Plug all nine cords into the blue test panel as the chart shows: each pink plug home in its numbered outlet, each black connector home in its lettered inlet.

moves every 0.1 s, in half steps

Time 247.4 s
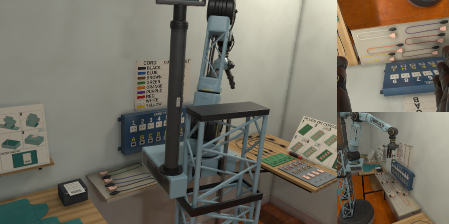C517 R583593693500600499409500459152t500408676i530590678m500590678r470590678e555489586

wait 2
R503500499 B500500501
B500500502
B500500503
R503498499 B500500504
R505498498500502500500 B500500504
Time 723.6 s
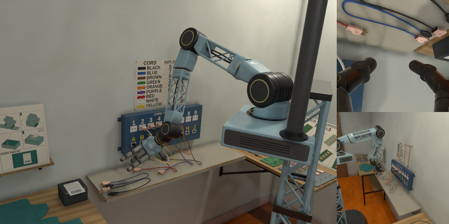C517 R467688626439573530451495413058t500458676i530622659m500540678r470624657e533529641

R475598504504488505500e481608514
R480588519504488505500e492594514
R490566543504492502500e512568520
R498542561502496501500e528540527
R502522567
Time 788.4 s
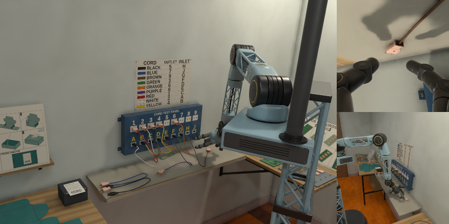C517 R588705733484573566401492485050t500462676i530616664m500536678r470625657e603542666

R536434442493484496500t500499500m500501500
R526438453489474494500t500498500m500501500
R516446463488468493500t500497500i500506495m500503500
R511452472485466494500t500492500m500508500
R510452474485466494500t500489500m500511500
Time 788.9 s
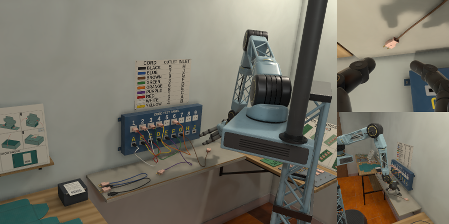C517 R593691723474579555407495464060t500457676i530617663m500541678r470625656e617522660

R510452474485466494500t500488500i500505496m500512500
R509456475486466492500t500487500i500505496m500512500
R508462482488472493500t500487500i500505496m500512500
R506472485490478497500t500487500i500504496m500512500
R503478486492482498500t500487500m500512500
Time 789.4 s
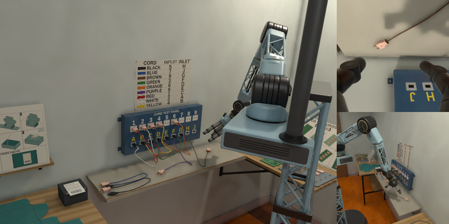C517 R595680716467587537420495440099t500438676i530623659m500560678r470625656e637512652

R505478487492484498500t500487500m500512500
R503480490492486498500t500487500m500511500
R508480493495486497500t500488500m500511500
R507482492496486498500t500487500m500511500
R502484492496490500500t500487500m500512500
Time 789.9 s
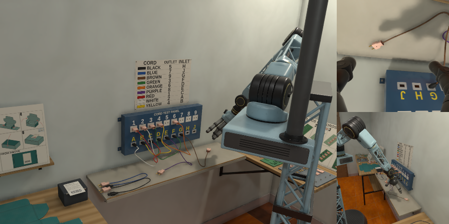C517 R596675713465589528428494431134t500420676i530624657m500578679r470625656e665519642

R500492496t500489500m500512500
Rt500489500m500511500
hold
Rt500496500m500503500
hold
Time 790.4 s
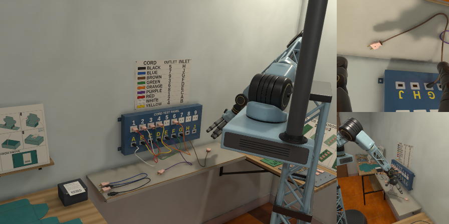C517 R596674713465590527429493430152t500408676i530624657m500591678r470625656e671523640

hold
hold
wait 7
R484480487500494500500t500502500m500497500
R471456475500490500500t500506500m500493500
R459438463500488500500t500509500m500491500
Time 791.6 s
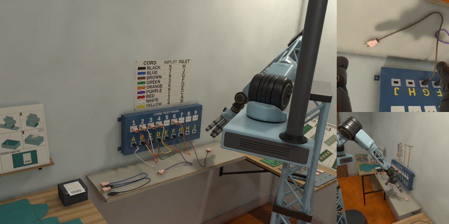C517 R594672711464589526431493428152t500409677i530624657m500589679r470625656e671520638

R447428455497486501500t500510499m500490499
R442424452497484501500t500509499m500490499
R441426449497482501500t500508499m500490499
R434434445499482502500t500507500m500490500
R428444444499480502500t500507500m500489500
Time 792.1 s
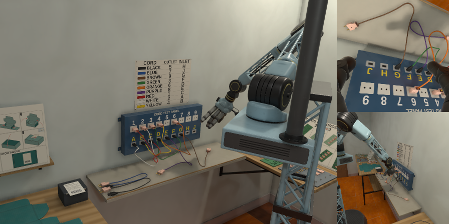C517 R578650698460590520443492418125t500423676i530624657m500571678r470625656e670507632

R420460442497480501500t500507500m500489500e484484500
R415474439497480501500t500507499m500488500e474490511
R413484438499478502500t500508499m500488500
R411492437499478502500t500508499m500488500
R411496437500480500500t500508500m500488499
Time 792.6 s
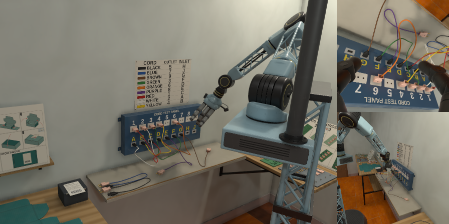C517 R555643681457589511459492409097t500434676i530624657m500554678r470625656e660501635

R410498439500480500500t500509500m500488494
R409496438500478500500t500509500m500488489
R413496438497480501500t500510500m500489485e445504529
R413496438497480501500t500510500m500490487e443506528
R411498437500480500500t500510498m500490492e437506527
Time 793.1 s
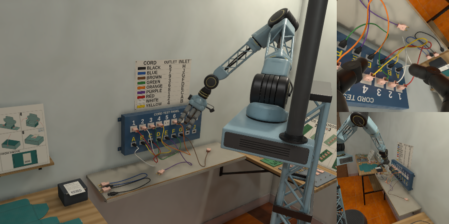C517 R531642665456590502477491403066t500446676i530624657m500535663r470625656e641498642

R410498436500480500500t500510493m500490497e431504526
R411500437500480500500t500511488m500495500e427504524
R413504438499480502500t500511484m500495500e424508522
R414506436499480502500t500511488m500496500e422512521
R415508435500480500500t500510493e419514522
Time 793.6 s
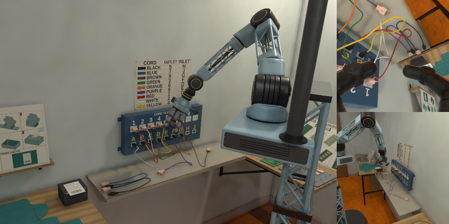C517 R507643648456590494496491400039t500463660i530624657m500525660r470625656e620500648

R415510435500480500500t500508498e418518521
R414512436500480500500t500506500
R412512435500480500500t500505500
R413512434499480502500m500499500r500499501
R415512435499480502500t500505499i500496503m500494498r500496504e423534512
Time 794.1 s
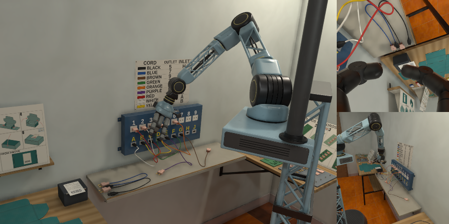C517 R483647630458590486515491401028t500472658i530624657m500523660r470625657e597506653

R417512436500480500500t500502500i500501500m500501500r500499500e421540511
R415510435500482500500t500502500i500500501m500497499r500499501e420540508
R415514435500482500500i500502498m500503501r500501499
R417518436502480501500r500505496
R419532439501480503500i500501499r500504496
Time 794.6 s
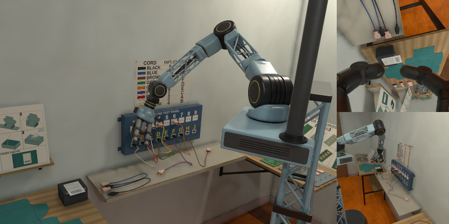C517 R461651612462590478533491406024t500475658i530622660m500522660r470623659e575517655

R428548444499482502500i500503497r500502498e419568501
R442570452500484500500i500503497e426578502
R455584461500488500500i500504496
R470596472501490503500
R480602482501492503500i500505496
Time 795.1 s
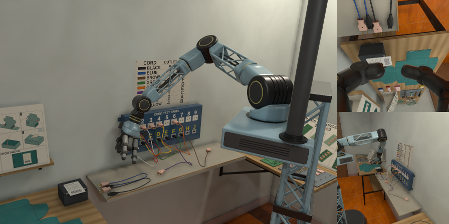C517 R446670600465590473546491412025t500475658i530621661m500523660r470625657e555537655

R487606486502492501500i500505496e458582497
R489606487500494500500e463584496
R491602488500494500500i500501499e464580491
R491598491502494501500i500501499e471572491
R494586494
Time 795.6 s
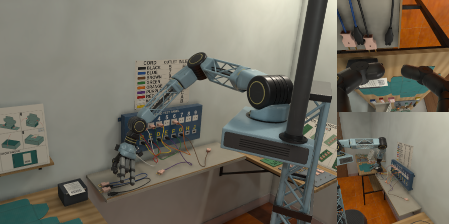C517 R443699596467590470552491415025t500475658i530623658m500523660r470625657e545560654

R496574498
R498556499
R502546501
R502526501
hold
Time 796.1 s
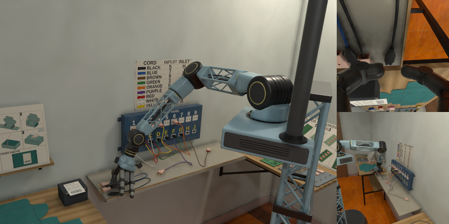C517 R442713596467590470552491415025t500475658i530623658m500523660r470625657e541570651

hold
hold
R496514498e495512497
R493528496502502501500e487520491
R494532494
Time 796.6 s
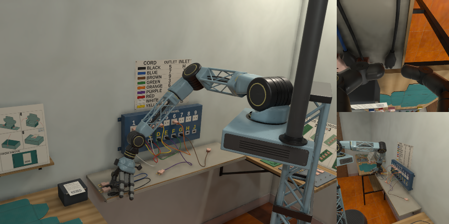C517 R442716595467590471552492415025t500475658i530623658m500523660r470625657e540572651

R496526495501500503500
R501526498
R499518502
R500510500
R500504500
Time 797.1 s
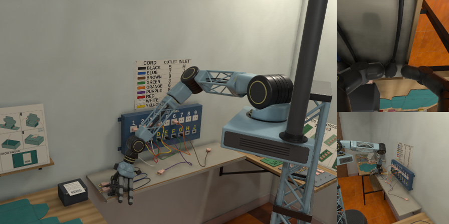C517 R441722595466589471552493415025t500475658i530623658m500523659r470625657e538576649

Rm500500501
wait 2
R502502501t500501501
Rt500502501m500499501
R502502501t500505500m500496500
Rt500505500
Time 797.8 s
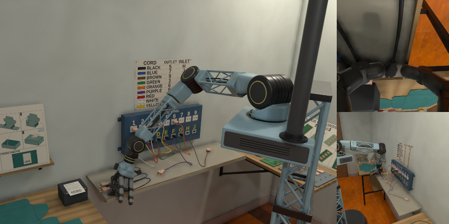C517 R441722595466589471552493415022t500476658i530623658m500522660r470625657e538576649

Rm500495500
Rt500503500m500496501
Rt500503500m500496501
Rt500501499i500501499m500497499
Rt500506496i500498502m500489494r500494505
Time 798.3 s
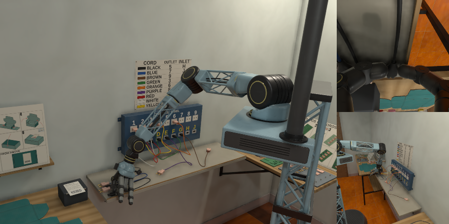C517 R442722595466589471552493415014t500480659i530623658m500518660r470625657e539576649

Rt500511493i500494505m500481489r500493506
Rt500513492i500491507m500479488r500493506
Rt500514491i500491507m500478487r500492506
Ri500493505r500492506
Ri500497502r500492506
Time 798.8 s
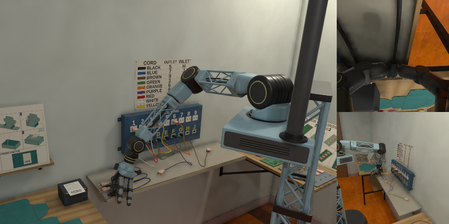C517 R442722595466589471552493415014t500480658i530610669m500518660r470614665e538576649

Rm500477487r500492505
Ri500501499r500492505
Rr500492505
R500498500r500492504
R503486504
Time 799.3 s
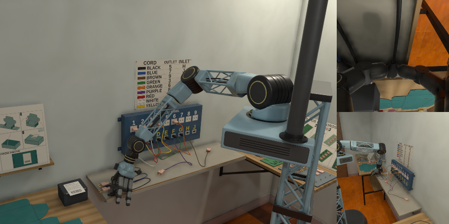C517 R442722595466589471552493415014t500480658i530604673m500517660r470603673e538576649

R504472505t500513492i500504497m500480488r500496502
R506462506t500510494i500503498m500485492r500494503
R506462506t500507496m500489495r500494503e513466509
R505464507i500505497r500496502e513472509
R504472505e510482510
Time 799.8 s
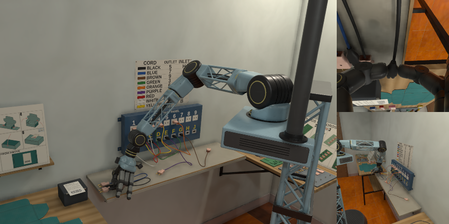C517 R443713597466589472552493415014t500480658i530603674m500517660r470594677e541568651

R504482502e508488507
R500494500500500500500
Rm500488494
Ri500501499m500489494
hold
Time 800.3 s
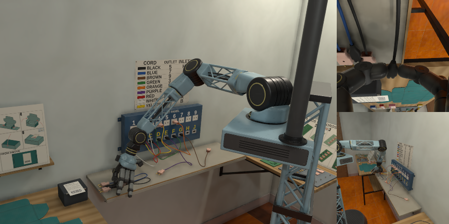C517 R443711597466590472552493415014t500480658i530607671m500517660r470594677e541566652

R501496503
R508480511498504504500
R515460522496508507500
R523442533495510513500e546444521
R525430541494512515500m500488494e557438525
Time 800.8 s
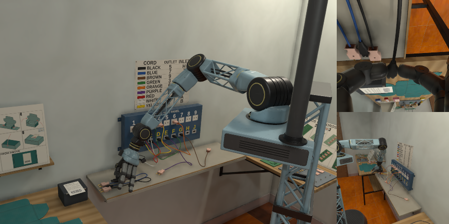C517 R446703601459587472548494412014t500480658i530603673m500517660r470594677e547558654

R526416544491514516500r500500499e568438526
R522404542492516518500m500489494
R517404535491514520500m500488494
R509394530491512520500t500509495m500486492
R501392523494510519500t500510494m500484491
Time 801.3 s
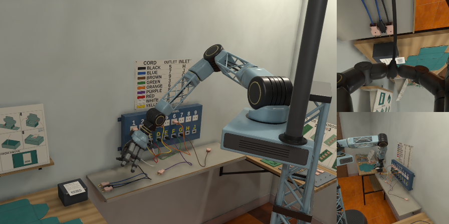C517 R450677612442577473537494407014t500480658i530603673m500517660r470594676e571546662

R490394515494508519500t500512493m500481489
R486392513494508519500t500513492m500479488
R484392512494508519500t500514491m500477486
R485392510495508518500
R486392508495506518500
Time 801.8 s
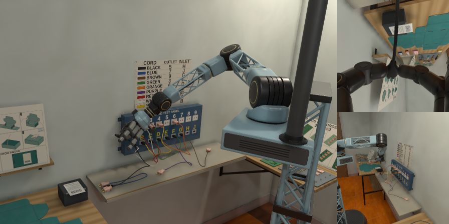C517 R446648616428565475530496405014t500480659i530603673m500517660r470594676e592545666

R487392507496506516500
R487392507496506516500
R490392506497506514500t500513492m500480488r500500501e546494500
R491392504498506512500m500479487e540482497
R490390501498504512500m500481489e527468492
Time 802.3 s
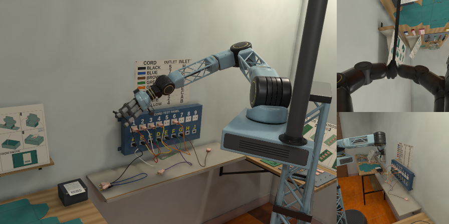C517 R443618618419555478524496403014t500480659i530603673m500517660r470595676e603540665

R491390500498504512500t500512493m500482490r500499500e526454489
R493392501499504511500t500510494i500504497m500484491r500498500e519450486
R494390499500502509500t500511493m500483490r500499500e519444483
R496390500498502508500t500510494m500484491e519436478
R497390501498504508500t500511493m500483490r500501500e518426471
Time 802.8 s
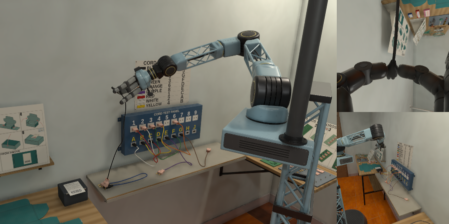C517 R441588618414547480521497402014t500480659i530601674m500517660r470593677e609524661

R502390501498504508500t500512493i500506496m500481489e525424468
R508390502499504506500t500514492m500479487e529434468
R514392508t500514491i500507496m500478486e538466480
R518398510501502503500e542490491
R520410509499502502500t500513492m500480488e536502497
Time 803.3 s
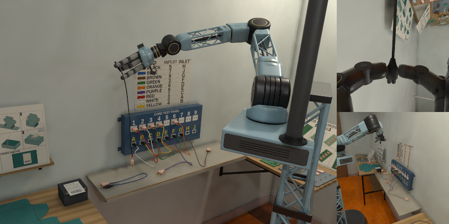C517 R444559620412543483518497402014t500480659i530604673m500517660r470594677e617510654

R517424507499502502500t500514491m500478486e529504498
R511442504e519504499
R507460504500502500500t500513492i500501499m500480488e513504501
R504478502t500512493m500482490e506502501
Rt500508495i500499500m500487493r500498501
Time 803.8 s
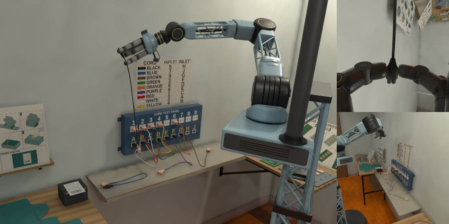C517 R447544621411543484516497401014t500480659i530605672m500517660r470594677e622510653

Rt500507496i500502499m500489495
R500500500i500504497r500499500
Ri500506496r500501499
hold
hold
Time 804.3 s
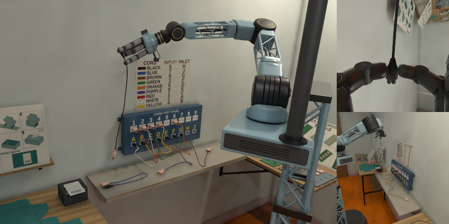C517 R447544621411543484516497401014t500480658i530602674m500517660r470593677e622510653

hold
hold
hold
hold
hold
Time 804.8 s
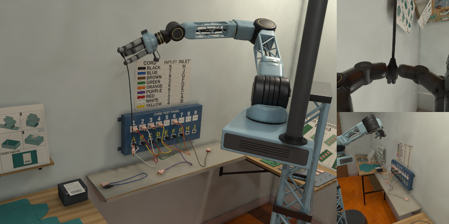C517 R447544621411543484516497401014t500480658i530602674m500517660r470594676e622510653

hold
hold
hold
hold
hold
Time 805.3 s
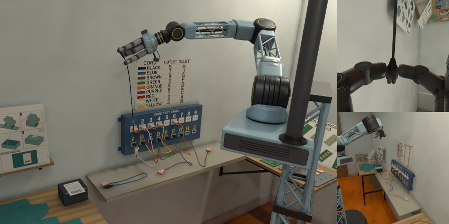C517 R447544621411543484516497401014t500480658i530602674m500517660r470594676e622510653

hold
hold
hold
hold
hold
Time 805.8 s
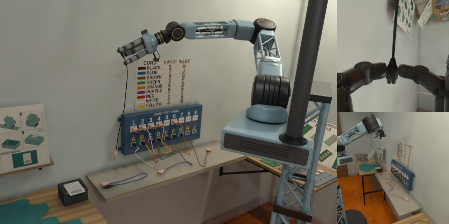C517 R447544621411543484516497401014t500480658i530602674m500517660r470594676e622510653

hold
hold
hold
hold
hold
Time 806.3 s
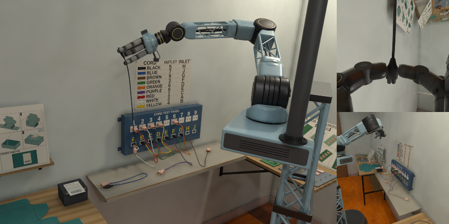C517 R447544621411543484516497401014t500480658i530602674m500517660r470594676e622510653

hold
hold
hold
hold
hold
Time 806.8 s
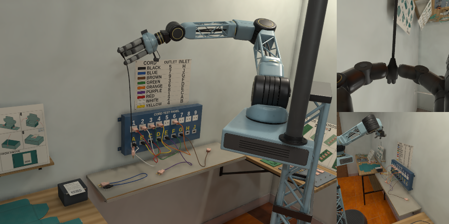C517 R447544621411543484516497401014t500480658i530602674m500517660r470594676e622510653

hold
hold
hold
hold
hold
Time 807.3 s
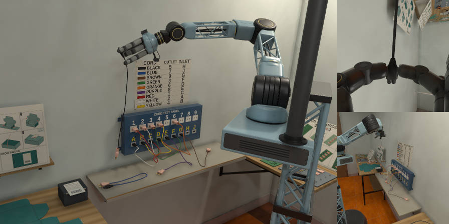C517 R447544621411543484516497401014t500480658i530602674m500517660r470594676e622510653

hold
hold
hold
hold
Rt500506497m500489494r500501500
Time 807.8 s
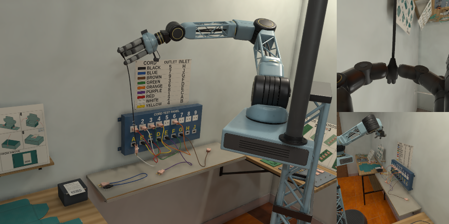C517 R447544621411543484516497401014t500480658i530602674m500517660r470594676e622510653

hold
hold
hold
hold
hold
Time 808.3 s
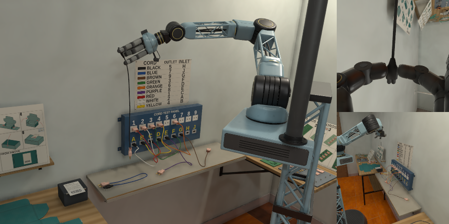C517 R447544621411543484516497401014t500480659i530602674m500517660r470595676e622510653

hold
hold
hold
hold
hold
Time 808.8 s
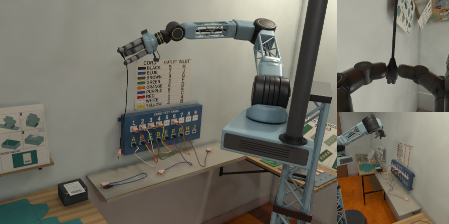C517 R447544621411543484516497401014t500480659i530602674m500517660r470595676e622510653

hold
hold
hold
hold
hold
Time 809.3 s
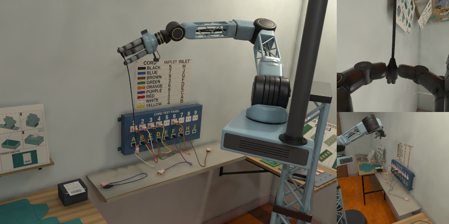C517 R447544621411543484516497401014t500480659i530602674m500517660r470595676e622510653

hold
hold
hold
hold
hold
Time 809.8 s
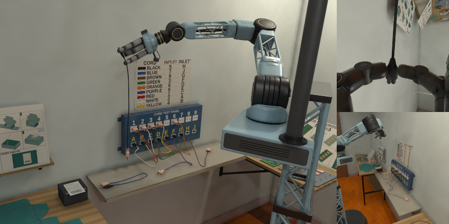C517 R447544621411543484516497401014t500480659i530602674m500517660r470595676e622510653

hold
hold
hold
hold
hold
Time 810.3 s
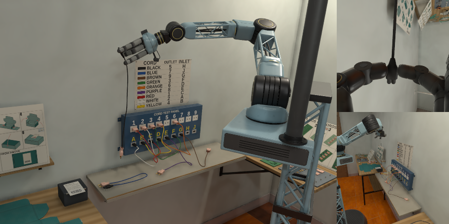C517 R447544621411543484516497401014t500480659i530602674m500517660r470595676e622510653

hold
hold
hold
hold
hold
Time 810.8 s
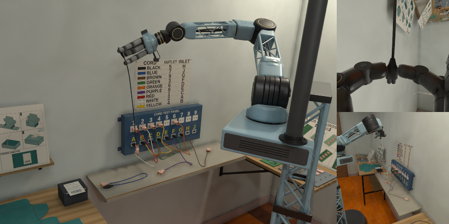C517 R447544621411543484516497401014t500480659i530602674m500517660r470595676e622510653

hold
hold
hold
hold
hold
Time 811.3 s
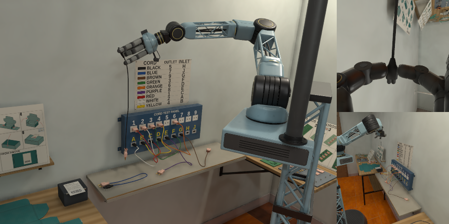C517 R447544621411543484516497401014t500480659i530602674m500517660r470595676e622510653

hold
hold
hold
hold
hold
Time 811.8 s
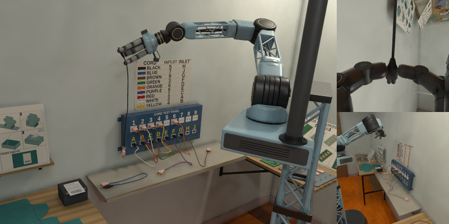C517 R447544621411543484516497401014t500480659i530602674m500517660r470595676e622510653

hold
hold
hold
hold
hold
